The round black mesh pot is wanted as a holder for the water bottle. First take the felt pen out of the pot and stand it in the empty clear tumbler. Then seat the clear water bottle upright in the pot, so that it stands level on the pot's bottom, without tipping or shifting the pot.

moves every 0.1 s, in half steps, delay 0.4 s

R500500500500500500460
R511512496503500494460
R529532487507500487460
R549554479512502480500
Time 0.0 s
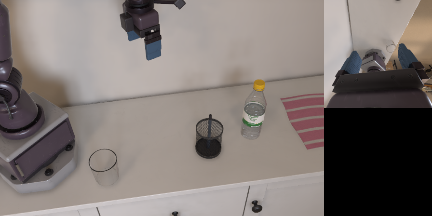C544 R481624433500600500550500413094e410560415

R562568473515502472500
R569576468516502468500
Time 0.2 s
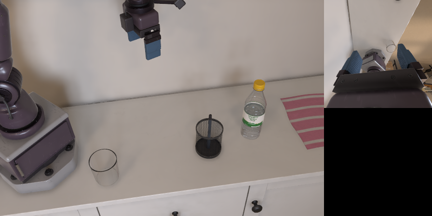C544 R482624433501600501550500413079e410560415

R573578469517502467500
R573578469519502467500
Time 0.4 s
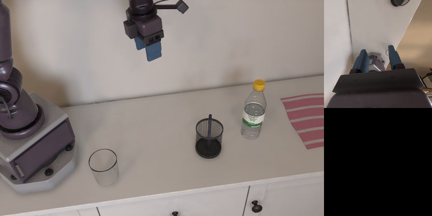C544 R487630430509599505549500413050e412560414

R573576469519502467500
R569574468517504467500
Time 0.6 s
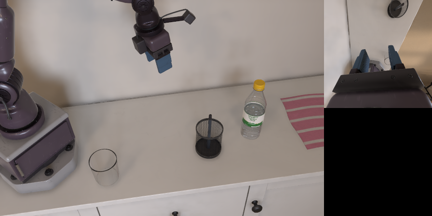C544 R495639427520597512549500413050e417561413

R567572470514504468500
R556560474513502474500
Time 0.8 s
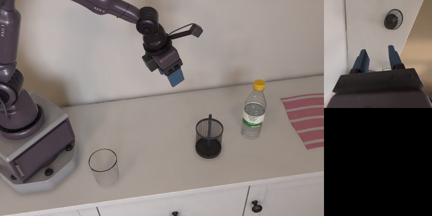C544 R503647424532593518548501412050e423564411

R543542480510502480500
R527524489507502485500
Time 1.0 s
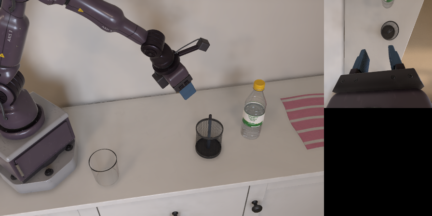C544 R511655421543587523547500412050e430568407

hold
hold
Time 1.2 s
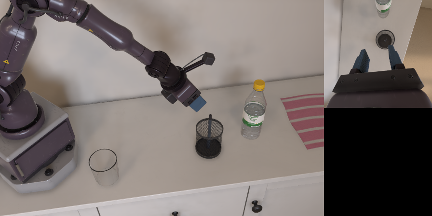C544 R517663418551582527547500411050e436573398

hold
hold
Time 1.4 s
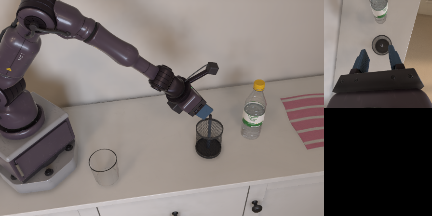C544 R520665416556578529546500411050e439577391

R508518502500500500488
R518536503
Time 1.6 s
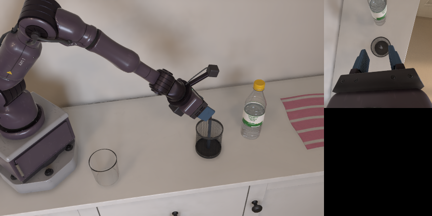C544 R520666416557577529546500411050e439577390

R523546508
R523548508
R521542508
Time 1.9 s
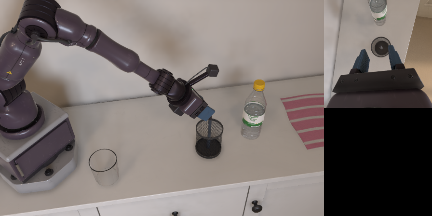C544 R521667416556577529546500411049e440578390

R519534508
R515528507
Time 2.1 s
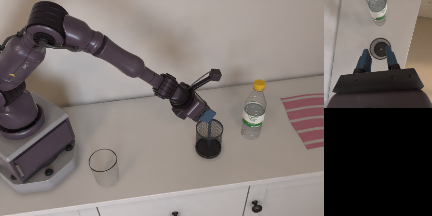C544 R523672417556577529546500411038e444582389

R511524504
R506514503
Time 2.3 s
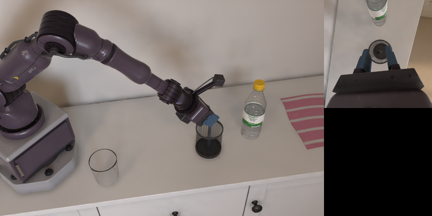C544 R526677418556577529546500411038e447586389

hold
hold
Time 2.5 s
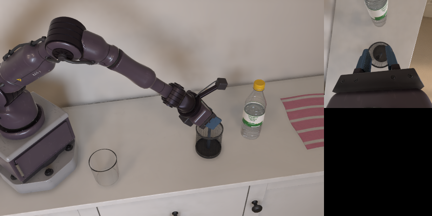C544 R527680419556577529546500411038e450589389

R500500500500500500462
hold
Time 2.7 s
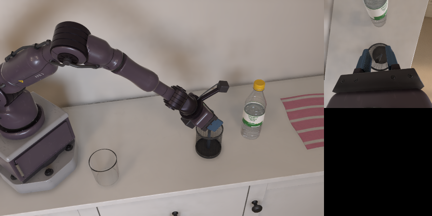C544 R528682419557577529546500411038e451591388

hold
hold
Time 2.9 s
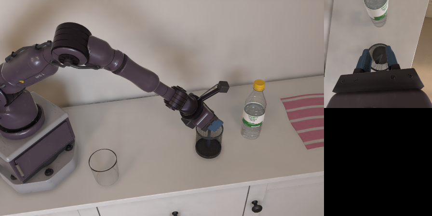C544 R528682419557577529546500411038e451591388

hold
hold
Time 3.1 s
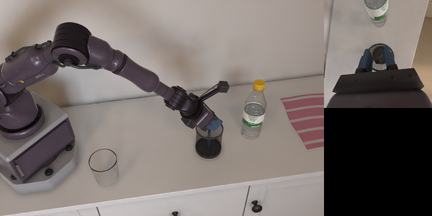C544 R528682419557577529546500411010e451591388

R500474500
R500446500
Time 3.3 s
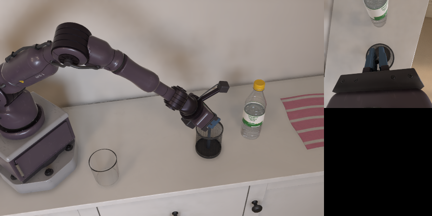C544 R528682419557577529546500411009e451591388

R500420500
R498406500500498500500
R490400498500492500500e452444527
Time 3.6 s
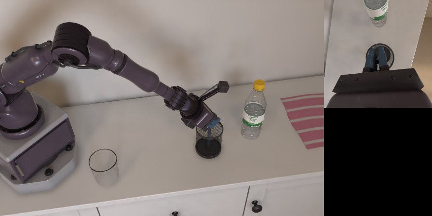C544 R528680419557577529546500411009e450589389

R477406494500486500500
R452424487500482500500
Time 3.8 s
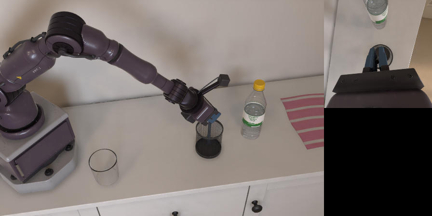C544 R528672419557577529546500411009e446583394

R428442480500482500500
R413460473500482500500
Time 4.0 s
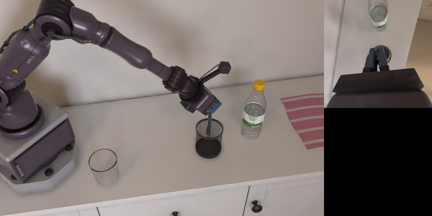C544 R528663419556577530547500412009e444580396

R406474472500482502500
R402486471502482502500
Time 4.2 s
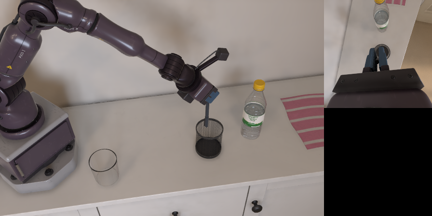C544 R522652418554577534554500416009e434572397

R400494471502480500500
R402502471500480500500
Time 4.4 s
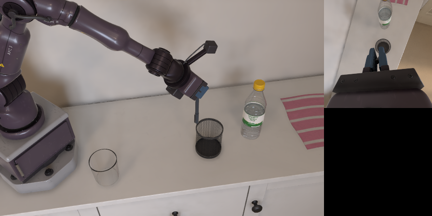C544 R513647415552577537559499419009e426567395

R402508471500482502500
R402514471500482502500
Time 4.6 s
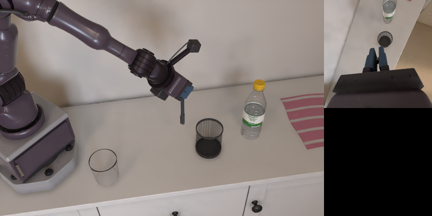C544 R502645412549577541564500423009e418564395

R402518469500480500500
R402522469500480500500
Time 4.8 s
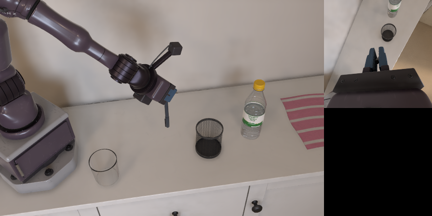C544 R492645408546577544569500428009e411561396

R404526469500482500500
R408528472500482500500
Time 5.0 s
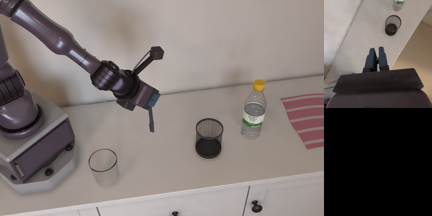C544 R481646405543577547574500433009e406560399

R415526476500484502500
R434522481500488502500
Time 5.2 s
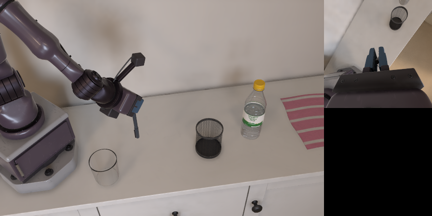C544 R473647402540577549578500437009e404559400

R454516485500490500500
R475510491
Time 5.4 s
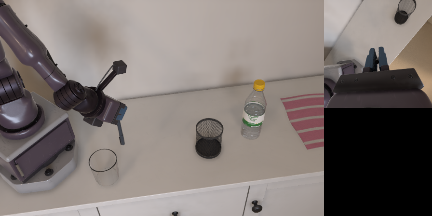C544 R460651398537577552582499443009e400558402

hold
hold
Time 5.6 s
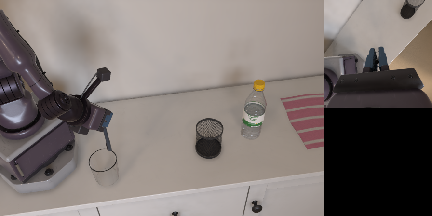C544 R454653397534577554584500446009e400558402

hold
R500522500
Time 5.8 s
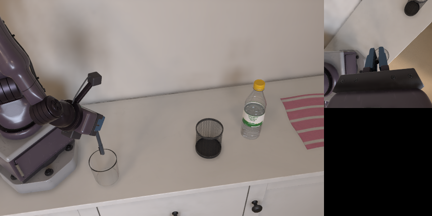C544 R450654395533577555586499449009e399558401

R500548500
R500566500
R500572500
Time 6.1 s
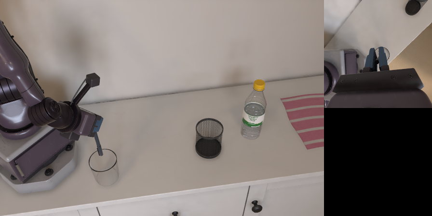C544 R450654395533577555586500449009e399558401

R500570500
R498560500
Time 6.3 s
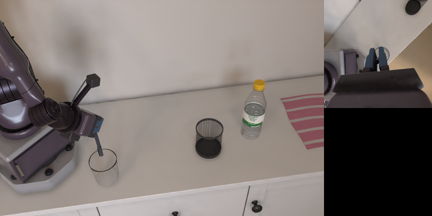C544 R450658395532577555586500449009e402560395

R498542500
R500528498
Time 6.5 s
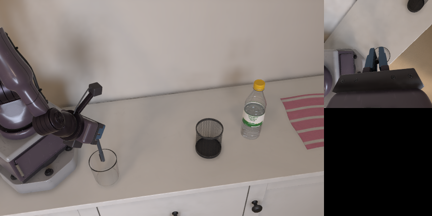C544 R450663395532577555586500449009e404561391

R500522498
R500518500
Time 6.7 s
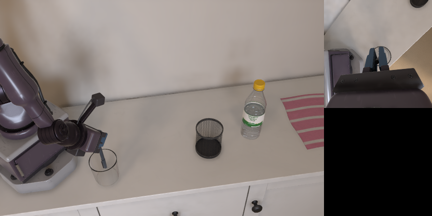C544 R450673395532577555586500449009e409567379

R500510500
hold
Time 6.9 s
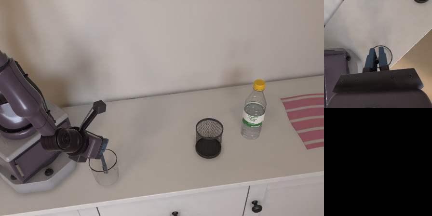C544 R450677395533577555586500449009e410569375

hold
R500500500500500502519
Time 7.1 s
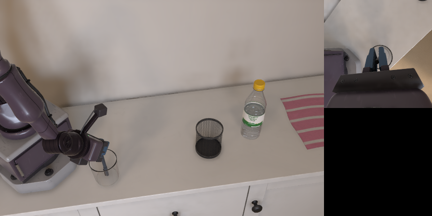C544 R450679395533577555586500449009e411571373

hold
hold
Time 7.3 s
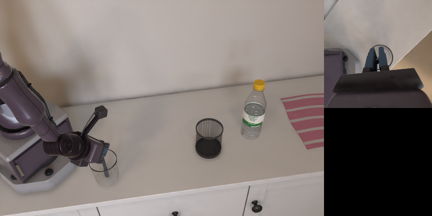C544 R450680395533577555586500449009e411571373

hold
R500486500500500500522
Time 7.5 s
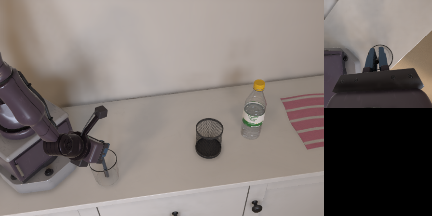C544 R450680395532577555586500449010e412571373

R500460500
R509436504500504498500
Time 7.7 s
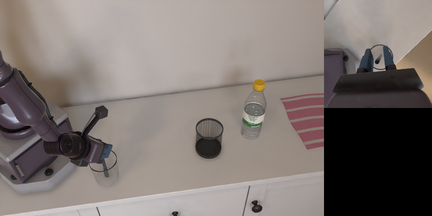C544 R450680395532577555586500449028e412571373

R526420511500510498500
R548428525500516500520
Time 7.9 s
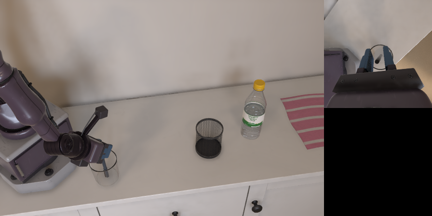C544 R450679395532577555586500449049e411570374

R573454545502524498500
R587474555503528496500
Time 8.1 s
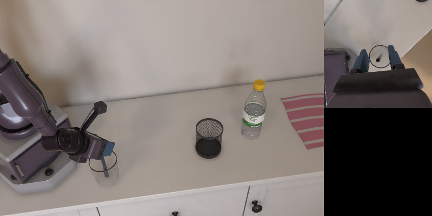C544 R450674395532577554586500449050e410568377

R591482556502530498500
R593484557502530498500
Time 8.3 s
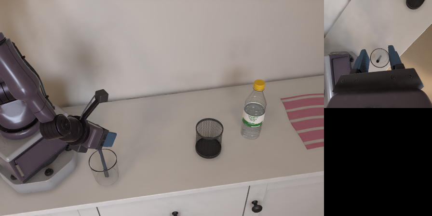C544 R455664398536578552582499443070e405561392

R593484557501532496500
R594484553501532496500e534510490
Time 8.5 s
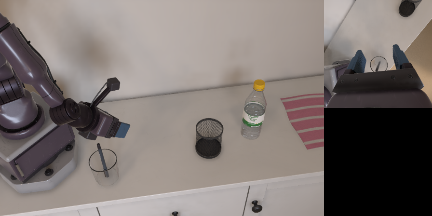C544 R465661404542577549576499435070e406560395

R597486545500530498500
R600486540502530498500
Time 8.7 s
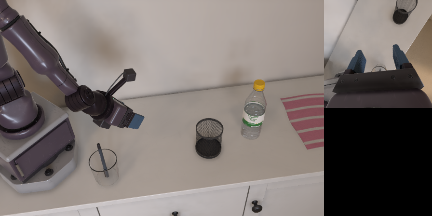C544 R475659410547576544569500427070e409561396

R601484536503532496500
R604482530501532496500
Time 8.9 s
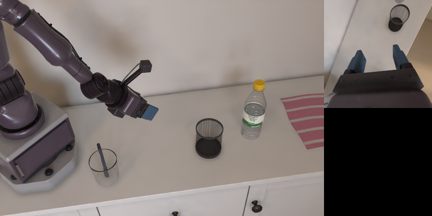C544 R485658416553576538559499420070e412562395

R605484528501530496500
R605484524500530498500
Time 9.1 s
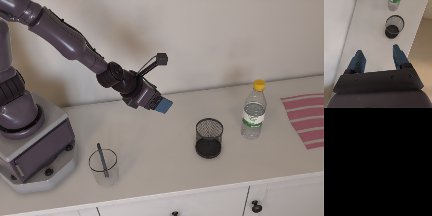C544 R493657419556575534553499415070e415563394

R606482520500532498500
R606484518500532498500
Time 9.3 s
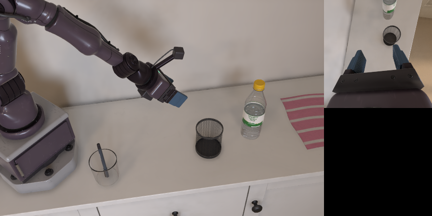C544 R504655423561575528542499409070e421565393

R607486516501530496500
R605486514501530496500
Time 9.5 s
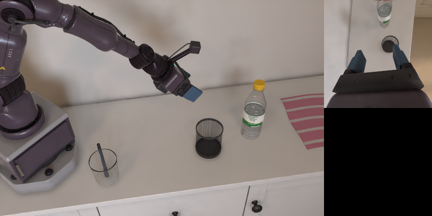C544 R518653427565574519529499404070e432572392

R600486511500530498500
R584490508500524498500
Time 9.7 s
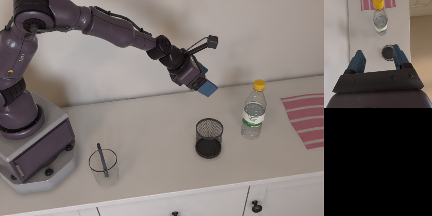C544 R529651429567573511518499402070e440577394

R564494506500518498500
R540498504500512498500
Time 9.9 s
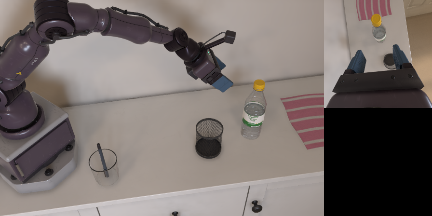C544 R540650431569573504507499400070e447583397

R518500499
hold
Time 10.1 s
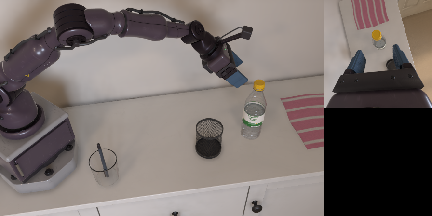C544 R548648432569573499499500400070e450586399

hold
hold
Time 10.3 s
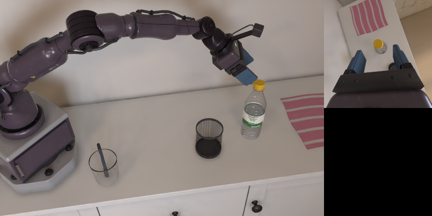C544 R554648433569572496493500400070e455592402

R508516500500500500488
R519534497
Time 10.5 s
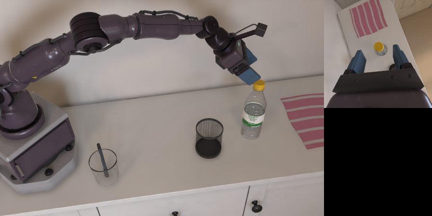C544 R555648433569572495492500400070e456593403

R525546497
R527546499
R525542499
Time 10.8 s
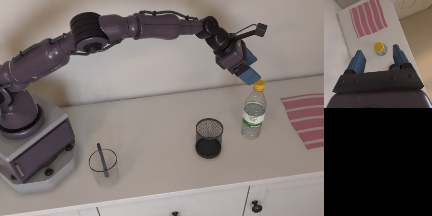C544 R555648433569572495492500400070e456593403

R523534498
R519526497
